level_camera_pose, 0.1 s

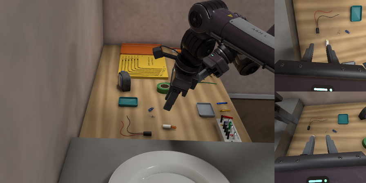R 182 460 939, -78 59 -21, -19 10 98, 31. L 106 468 815, -27 94 18, 17 -14 98, 34. Camera 1450, 2 47 88, 100 -3 0
R545615485422559479481510598031 L527617454473594518517486598034

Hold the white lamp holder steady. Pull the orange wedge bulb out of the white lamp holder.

R545619479423562486488508599031 L525620458481597514516489598034
